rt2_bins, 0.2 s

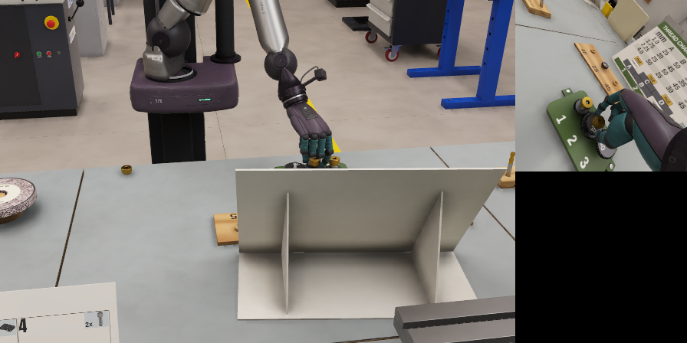R 401 339 59, 0 0 -100, 85 52 1, 14, tips 7 26 124, 24 66 125, 7 45 69, -10 42 62, -21 41 56. Base. Camera 1657 86 699, -88 8 -47, 9 100 0

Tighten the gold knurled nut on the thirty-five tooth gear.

0 128 128 128 128 128 128 245 128 132 127 130 125 127 128 128 128 128 128 128 128 128 128 128 128 128
